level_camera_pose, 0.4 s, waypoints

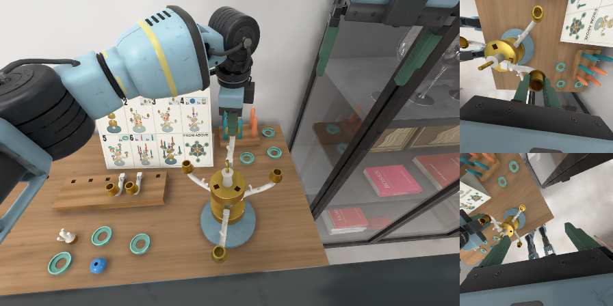R 209 163 315, 1 100 0, 97 -1 -25, 110. L 8 342 388, 1 100 0, 11 0 99, 27. Base. Camera 665, 0 75 66, 100 0 0
R552541329501600500597499475110 L502586347501600500511500599027 B500500500

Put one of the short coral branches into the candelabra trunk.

L502587347501600500511500599000
